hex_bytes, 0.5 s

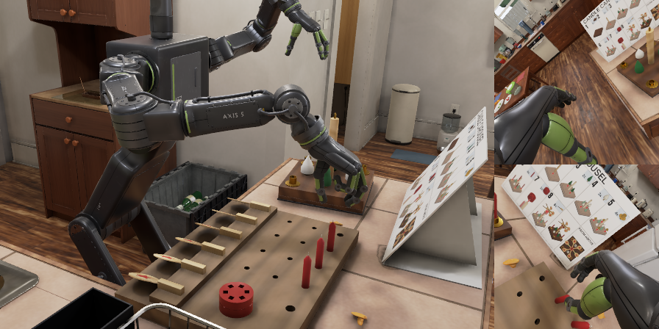R 193 421 891, 0 100 1, 100 0 -6, 34, tips 15 22 124, 24 71 126, 6 71 126, -10 40 66, -21 40 59. L 194 242 1585, 0 100 0, -91 0 41, 96, tips 15 12 123, 21 -106 124, 4 -106 125, -13 -107 122, -28 -104 102. Base. Camera 563, 1 37 93, 100 -3 0

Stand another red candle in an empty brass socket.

7457CE90A7FF7EF826A4B8008008008008008008008008008008008008008008008007FE801800800800000800800800800800800800800800800800800800800800800800800
